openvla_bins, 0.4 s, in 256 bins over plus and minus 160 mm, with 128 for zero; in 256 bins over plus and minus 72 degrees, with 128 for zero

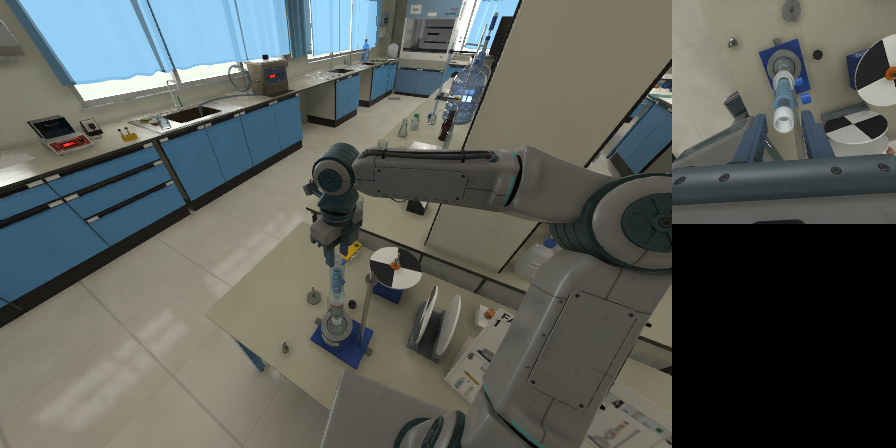R 3 74 524, 0 74 68, 69 -49 54, 36. Base. Camera 843, 0 -74 -67

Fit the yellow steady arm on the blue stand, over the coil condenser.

133 87 134 129 135 135 144 128 128 128
